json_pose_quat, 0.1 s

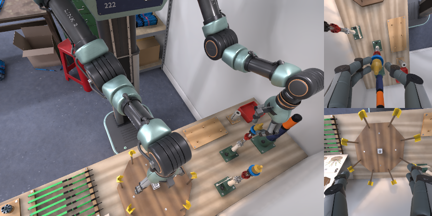R 611 -110 1038, 0 0 -100, 0 100 0, 126, tips 0 -75 146, 12 74 147, -12 74 147. L 603 302 1074, 0 0 -100, -97 25 0, 29, tips 0 24 146, 12 -22 147, -12 -22 146. Base. Camera 709 -212 1633, -47 32 -82, 44 89 9
{"right": {"position": [0.611, -0.110, 1.038], "rotation": [0.001, -0.001, -1.000, 0.000], "gripper": 0.126, "thumb": [0.000, -0.075, 0.146], "index": [0.012, 0.074, 0.147], "middle": [-0.012, 0.074, 0.147]}, "left": {"position": [0.603, 0.302, 1.074], "rotation": [0.002, 0.610, -0.792, -0.001], "gripper": 0.029, "thumb": [0.000, 0.024, 0.146], "index": [0.012, -0.022, 0.147], "middle": [-0.012, -0.022, 0.146]}, "base": [0.000, 0.000, 0.000]}

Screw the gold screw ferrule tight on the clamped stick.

{"left": {"position": [0.604, 0.301, 1.073], "rotation": [0.003, 0.784, -0.621, -0.001], "gripper": 0.028, "thumb": [0.000, 0.024, 0.145], "middle": [-0.012, -0.023, 0.146]}}
